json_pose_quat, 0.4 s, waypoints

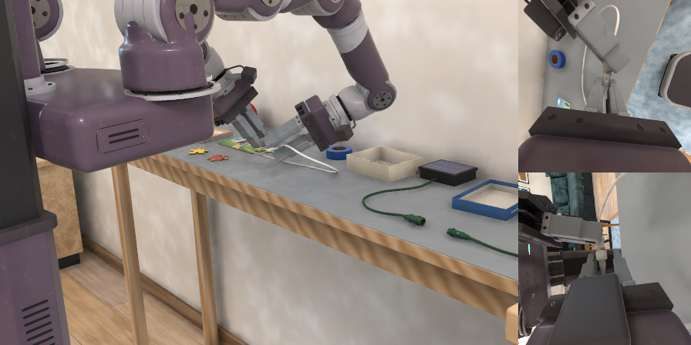R 425 -26 73, -63 62 -46, 58 -1 -81, 32. L 428 20 86, 46 -29 -84, -88 2 -48, 12. Base. Camera -501 -924 413, 67 68 -29, 70 -71 -6
{"right": {"position": [0.425, -0.026, 0.073], "rotation": [0.511, -0.704, -0.483, 0.098], "gripper": 0.032}, "left": {"position": [0.428, 0.020, 0.086], "rotation": [0.075, -0.646, 0.710, -0.271], "gripper": 0.012}, "base": [0.000, 0.000, 0.000]}

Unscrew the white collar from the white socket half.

{"right": {"position": [0.423, -0.025, 0.074], "rotation": [0.529, -0.697, -0.470, 0.114]}, "left": {"position": [0.425, 0.021, 0.085], "rotation": [0.085, -0.643, 0.710, -0.277], "gripper": 0.000}}
